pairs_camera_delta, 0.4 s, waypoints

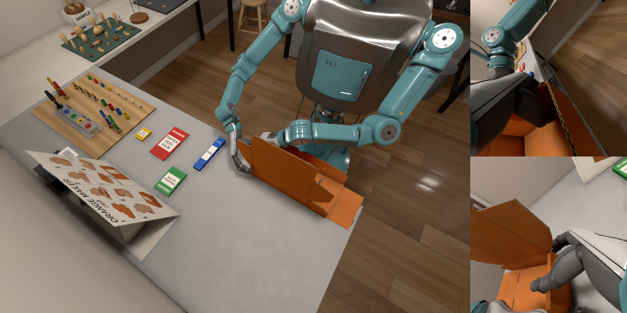R 77 12 912, 85 50 -15, -51 86 1, 75, tips 15 2 125, 21 91 126, 5 92 125. L 131 -19 1005, -2 59 80, 85 43 -30, 10, tips 16 -32 122, 21 -55 123, 4 -57 123. Base. Camera 853, -5 -55 -83

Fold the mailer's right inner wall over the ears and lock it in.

R: position x=+0 y=+0 z=+0 grip=-1 thumb thumb_x=+0 thumb_y=+0 thumb_z=+0 index index_x=+0 index_y=+0 index_z=+0 middle middle_x=-1 middle_y=-1 middle_z=+1 | L: position x=+0 y=+0 z=-1 rotation rx=-0.1 ry=-0.1 rz=+0.0 grip=-10 thumb thumb_x=+1 thumb_y=-22 thumb_z=-7 index index_x=-1 index_y=+16 index_z=-5 middle middle_x=+0 middle_y=+10 middle_z=-2 | base forward=+0 left=+0 turn_left=+0.0
